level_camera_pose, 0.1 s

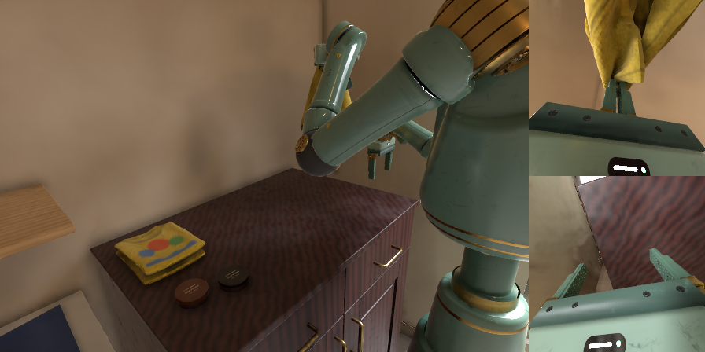R 397 391 1039, 0 100 0, -72 0 -69, 110. L 193 3 963, 2 18 98, -100 1 1, 5. Base. Camera 487, -2 35 94, 100 6 0
R599598510500600500428500431110 L548501491502518598400501501005 B500500500

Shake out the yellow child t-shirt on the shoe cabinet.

L548501491502517598400501501006
